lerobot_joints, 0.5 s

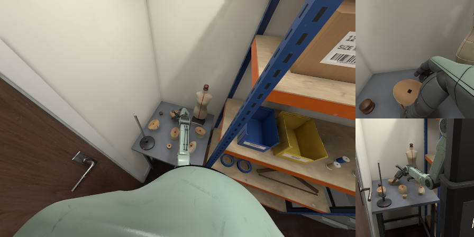R joints -18 17 77 6 -41 48, 721 273 58, 21 63 -75, 95 -31 0, 100, tips 19 -3 149, 27 115 150, 5 115 150, -17 116 145. Torso joints 613. Base. Head 21 52. Camera 100 27 866, 57 22 -79, 36 -93 0
{"j1.pos": -17.9, "j2.pos": 16.8, "j3.pos": 77.3, "j4.pos": 6.5, "j5.pos": -41.0, "j6.pos": 48.0, "grip.pos": 86, "thumb_x.pos": 19.3, "thumb_y.pos": -3.3, "thumb_z.pos": 148.5, "index_x.pos": 26.9, "index_y.pos": 115.4, "index_z.pos": 150.3, "middle_x.pos": 4.7, "middle_y.pos": 115.4, "middle_z.pos": 149.6, "ring_x.pos": -16.6, "ring_y.pos": 116.0, "ring_z.pos": 144.9, "t1.pos": 613.4, "forward.pos": 0.0, "left.pos": 0.0, "turn_left.pos": 0.0, "pan.pos": 21.0, "tilt.pos": 52.5}

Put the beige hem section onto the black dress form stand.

{"j1.pos": -19.8, "j2.pos": 18.8, "j3.pos": 70.9, "j4.pos": 3.9, "j5.pos": -36.3, "j6.pos": 51.2, "grip.pos": 86, "thumb_x.pos": 19.4, "thumb_y.pos": -2.9, "thumb_z.pos": 148.5, "index_x.pos": 26.9, "index_y.pos": 115.6, "index_z.pos": 150.3, "middle_x.pos": 4.7, "middle_y.pos": 115.5, "middle_z.pos": 149.6, "ring_x.pos": -16.6, "ring_y.pos": 116.1, "ring_z.pos": 144.9, "t1.pos": 613.4, "forward.pos": 0.1, "left.pos": 0.0, "turn_left.pos": 0.0, "pan.pos": 21.0, "tilt.pos": 52.5}
